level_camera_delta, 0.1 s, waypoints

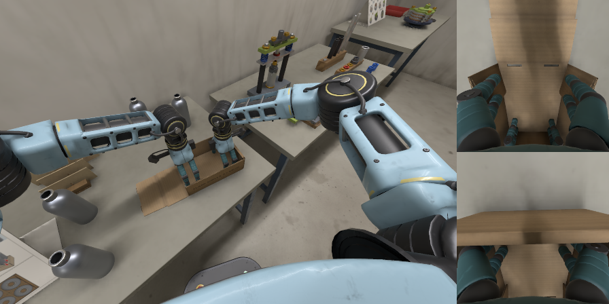R -19 554 402, 0 100 0, 48 0 -88, 87, tips 19 -51 131, 19 52 131, -19 52 131, -19 -51 131. L -150 511 325, 0 100 0, -50 0 87, 98, tips 19 57 131, 19 -57 131, -19 -60 130, -19 60 131. Base. Camera 570, 0 79 62, 100 0 0

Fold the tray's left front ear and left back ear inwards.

R503513499500499500499t500501500i500500500m500500500r500498500 L496486500501501499499t500500500i500500500m500498499r500501499 B500500500
